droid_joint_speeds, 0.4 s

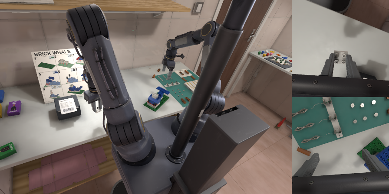R joints 11 41 -1 80 -23 57 -76, 541 -330 922, 0 0 -100, -97 23 0, 97. L joints -15 24 -18 123 -23 35 32, 369 223 911, 0 1 -100, -26 97 1, 25. Torso joints 538. Base. Camera -280 375 1551, 64 -44 -63, -47 -87 13

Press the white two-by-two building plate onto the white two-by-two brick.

[0.00, 0.00, 0.00, 0.00, 0.00, 0.00, 0.00, 0.12, -0.69, 0.31, 0.15, -0.22, 0.18, 0.18, 0.83, 0.90, 0.000, 0.000, 0.000, 0.000]
